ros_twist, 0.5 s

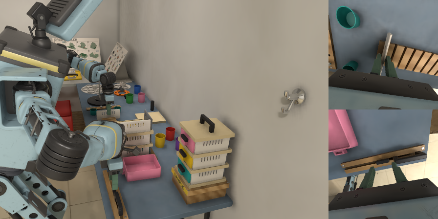R 295 -329 69, 0 0 -100, 0 -100 0, 48. L 391 328 53, 0 0 -100, 0 -100 0, 13. Base. Camera 144 -1156 738, 34 85 -40, 94 -35 6

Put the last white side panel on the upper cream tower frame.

right_twist: {linear: {x: 0.000, y: 0.000, z: 0.000}, angular: {x: 0.00, y: 0.00, z: 0.00}}
right_gripper: {position: 0.048}
left_twist: {linear: {x: 0.000, y: -0.002, z: 0.023}, angular: {x: 0.00, y: 0.00, z: 0.00}}
left_gripper: {position: 0.000}
cmd_vel: {linear: {x: 0.000, y: 0.000}, angular: {z: 0.000}}
